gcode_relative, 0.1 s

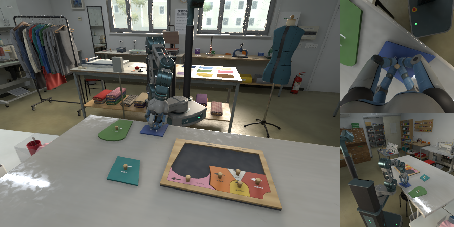R 249 -293 28, -9 -19 -98, 83 52 -18, 10, tips 0 -15 157, 15 0 157, 0 14 157, -14 0 157. Base. Camera 983 -678 516, -75 49 -45, 55 84 1

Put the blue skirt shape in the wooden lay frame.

G91 G1 X0.4 Y0.5 Z2.4 A0.0 B0.0 C0.0 S0.0
